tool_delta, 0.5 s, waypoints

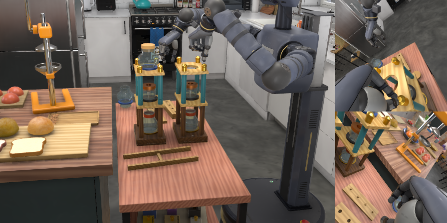R 6 436 1790, 0 100 0, -86 0 -51, 16, tips 15 25 124, 16 69 125, 6 43 74, -10 40 66, -22 39 60. L 138 348 1466, 0 100 0, 36 0 -93, 0, tips 15 -39 124, 17 -50 125, 6 -44 71, -10 -41 63, -21 -40 57. Base. Camera 699, 0 36 93, 100 0 0

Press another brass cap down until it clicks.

R500499500500500499501t500500500i500499500m500500500r500501499l500500500 L438485491501499500500t502486496i502512495m500500499r500500499l500500499 B500500499
